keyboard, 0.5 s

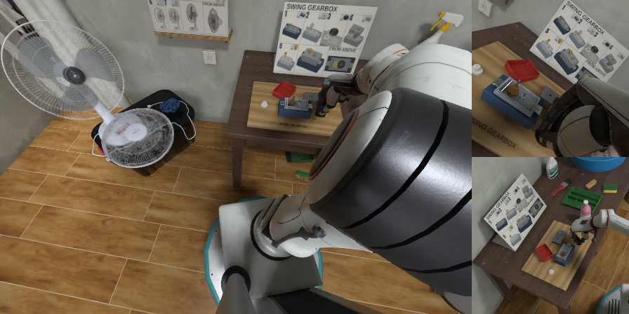R 343 487 504, 0 100 2, 15 -2 99, 0, tips 23 59 176, 33 75 176, 8 81 178, -14 60 80, -31 60 73. Camera 1307, 0 86 51, 100 0 0

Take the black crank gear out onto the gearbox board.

> d8 f50 s8 thumb -1 -10 4 index 1 3 2 middle 0 2 3 ring 0 -3 14 little 0 -3 12
